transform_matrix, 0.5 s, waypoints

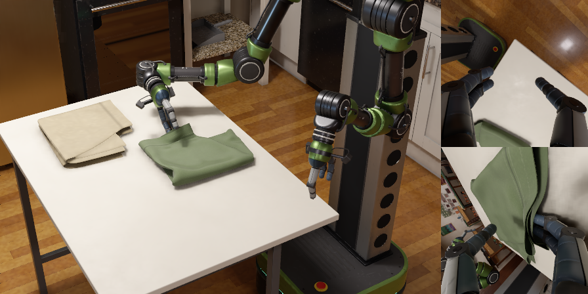R 533 -217 58, -1 75 -66, -19 -65 -74, 60, tips 0 -39 146, 12 38 147, -12 38 147. L 339 298 93, -8 -5 -100, 86 50 -9, 70, tips 0 44 146, 12 -43 146, -12 -43 147. Base. Camera 1371 1534 1287, -41 -72 -56, -87 50 0
right matrix: 0.981 -0.192 -0.012 0.533 -0.117 -0.649 0.752 -0.217 -0.152 -0.737 -0.659 0.058; gripper: 0.060; thumb: 0.000 -0.039 0.146; index: 0.012 0.038 0.147; middle: -0.012 0.038 0.147
left matrix: -0.506 0.859 -0.083 0.339 0.863 0.504 -0.046 0.298 0.003 -0.095 -0.995 0.093; gripper: 0.070; thumb: 0.000 0.044 0.146; index: 0.012 -0.043 0.146; middle: -0.012 -0.043 0.147
base: 0.000 0.000 0.000

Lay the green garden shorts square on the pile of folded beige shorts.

right matrix: 0.981 -0.191 -0.012 0.534 -0.117 -0.649 0.752 -0.230 -0.152 -0.736 -0.659 0.067; gripper: 0.059; index: 0.012 0.039 0.147
left matrix: -0.506 0.859 -0.083 0.339 0.863 0.504 -0.047 0.298 0.002 -0.095 -0.995 0.093; thumb: 0.000 0.044 0.145
